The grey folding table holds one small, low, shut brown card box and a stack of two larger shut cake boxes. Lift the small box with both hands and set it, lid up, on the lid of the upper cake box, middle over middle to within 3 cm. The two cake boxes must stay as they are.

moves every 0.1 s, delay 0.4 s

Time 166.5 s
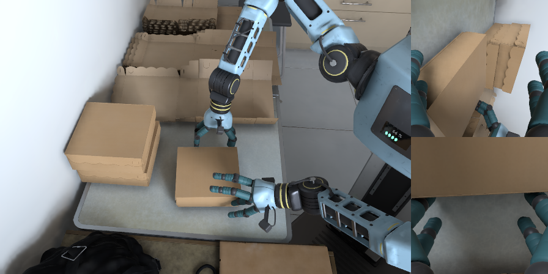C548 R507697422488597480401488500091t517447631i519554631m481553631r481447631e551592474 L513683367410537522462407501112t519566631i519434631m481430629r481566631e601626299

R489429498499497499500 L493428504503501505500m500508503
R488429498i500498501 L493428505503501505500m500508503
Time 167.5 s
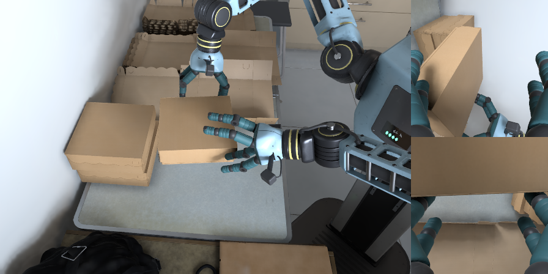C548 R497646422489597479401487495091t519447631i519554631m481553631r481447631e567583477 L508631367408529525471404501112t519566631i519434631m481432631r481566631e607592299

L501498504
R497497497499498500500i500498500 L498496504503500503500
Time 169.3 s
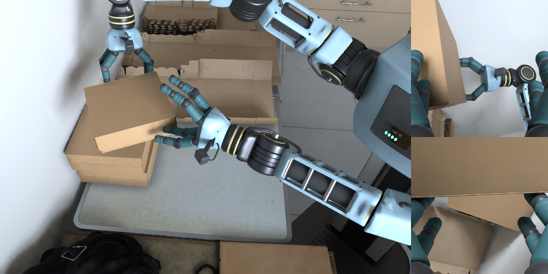C548 R448635424497597477407489465092t519446631i519554631m481553631r481447631e526592442 L479619377410486541520403510112t519566631i519434631m481434631r481566631e595625315

hold
hold
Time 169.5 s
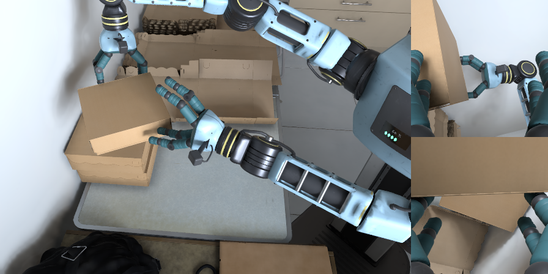C548 R446635423497597477408488464092t519446631i519554631m481553631r481447631e524594439 L478620376410486541521403511112t519566631i519434631m481434631r481566631e595627317

R504502496t501499500i500496501e499505498 L504499505e499509505
R504509496e499512498 L505506505e499516505
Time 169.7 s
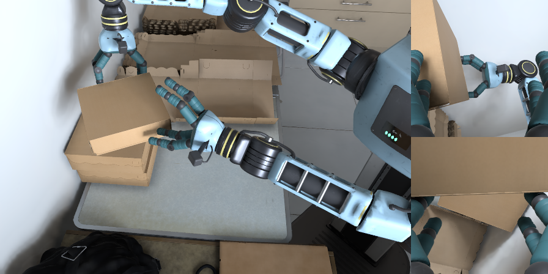C548 R446635423497597477408488464092t519446631i519554631m481553631r481447631e524594438 L478620376410485541521403511112t519566631i519434631m481434631r481566631e595627317

R504518496e499520499 L505515505e500525505
R504526496t501499499e500525501 L504523505e500534506
R504531496e500528502 L504529505e500539507
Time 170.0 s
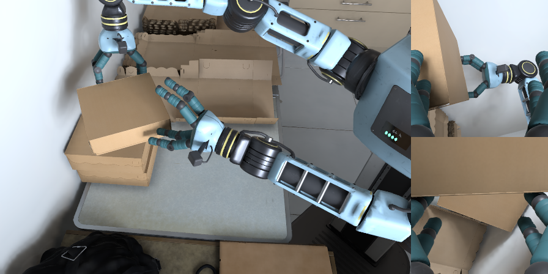C548 R446635423496597477408488464092t519446631i519554631m481553631r481447631e524594438 L477620376410485541521403511112t519566631i519434631m481434631r481566631e595627317

R504530496e500529501 L504528505e500538507
R504528496t501499500e500528500 L504526505e500537506
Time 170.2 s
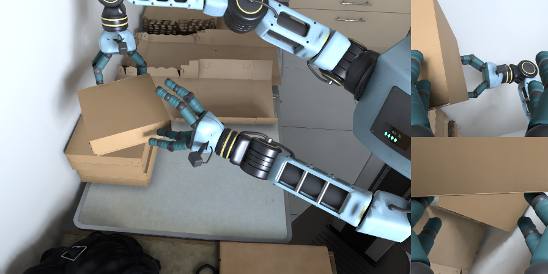C548 R446636423496597477408488464092t518446631i519554631m481553631r481447631e524595438 L478621376410485541521403511112t519566631i519434631m481434631r481566631e595628317

R504526496t502500500e499528499 L504523505e500535506
R504525496e499527498 L504522505m500511503e500534506
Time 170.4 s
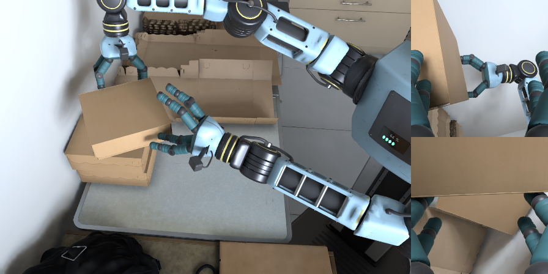C548 R446640423496597477408488464092t518446631i519554631m481553631r481447631e524599439 L478625376410485541521403511112t519566631i519434631m481434631r481566631e595632317

R504524496e499527498 L505522505e500533505
R504523496e499527498 L505521506e500532505
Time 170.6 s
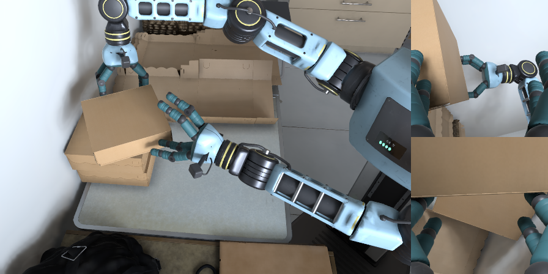C548 R446647423496597477408488464092t518446631i519554631m481553631r481447631e524606439 L478632376410485541521403511112t519566631i519434631m481434631r481566631e595640317

R504523496i500495500e499527498 L505521505e500532505
R504522496e499527497 L504519505e500531505
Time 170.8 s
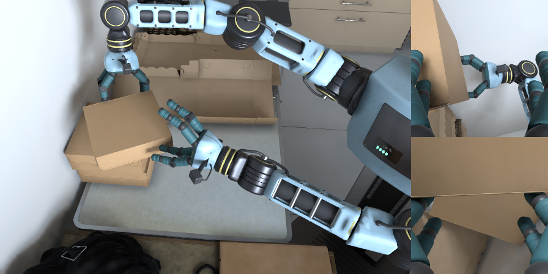C548 R446652423496597477408488464092t518446631i519554631m481553631r481447631e524610440 L477637376410485541521403511112t519566631i519434631m481434631r481566631e595644317

R503517496e498526494 L504515505m500510504e499527504
R503510496t501500501i500495501e500518494
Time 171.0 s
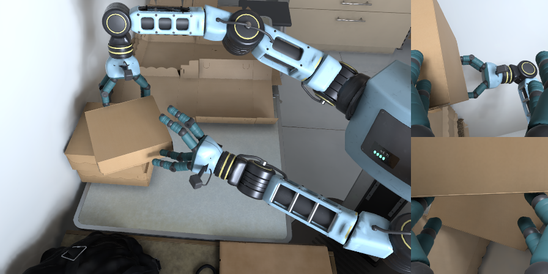C548 R446656423496597477408488463092t519446631i519554631m481553631r481447631e524614439 L478641376410485541521403511112t519566631i519434631m481435631r481566631e595649317

hold
Lm500509503
